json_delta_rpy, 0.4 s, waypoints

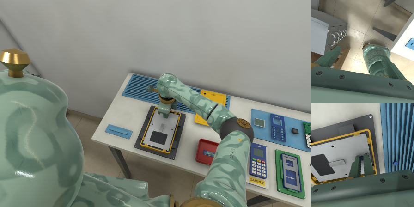R 522 -143 31, 0 0 -100, 98 -18 0, 9. L 386 323 132, 0 0 -100, 0 -100 0, 110. Base. Camera 64 -167 751, 58 9 -81, 14 -99 -1

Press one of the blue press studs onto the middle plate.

{"right": {"position": {"x": -0.6, "y": -0.2, "z": -4.7}, "rotation": {"roll": 0.0, "pitch": 0.4, "yaw": -0.1}, "grip": 0.00}, "left": {"position": {"x": 2.1, "y": -0.4, "z": -0.5}, "rotation": {"roll": 0.0, "pitch": 0.1, "yaw": 0.0}}, "base": {"forward": 0.0, "left": 0.1, "turn_left": 0.0}}
